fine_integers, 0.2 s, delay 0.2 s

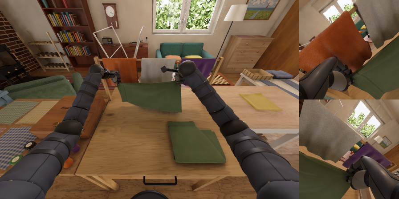R 700 -181 1086, 25 -6 -97, 94 -20 26, 0, tips 15 44 122, 22 55 127, 3 53 125, -12 47 122, -28 49 110. L 777 233 1036, 25 -6 -97, -94 21 -26, 0, tips 17 -38 124, 22 -54 127, 2 -47 125, -12 -47 122, -27 -49 109. Base. Head 0 41. Camera 135 0 1436, 75 0 -66, 0 -100 0
69985,-18061,108563,22775,18369,2404,0,1456,4412,12240,2198,5495,12688,289,5281,12490,-1243,4719,12188,-2762,4922,10955,77660,23270,103633,-18567,23097,-3053,0,1704,-3767,12410,2209,-5383,12668,214,-4740,12525,-1247,-4696,12200,-2726,-4932,10940,0,0,0,0,7221

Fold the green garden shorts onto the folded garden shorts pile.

68778,-17586,107012,22805,18225,2483,0,1957,7356,10603,1890,3037,11567,427,4427,12068,-1243,4713,12188,-2753,4919,10956,77007,23698,102175,-18416,23132,-3133,0,2021,-7354,10524,1835,-2807,11418,454,-3888,11928,-1249,-4704,12205,-2703,-5014,10938,-2,0,-1,3,7220
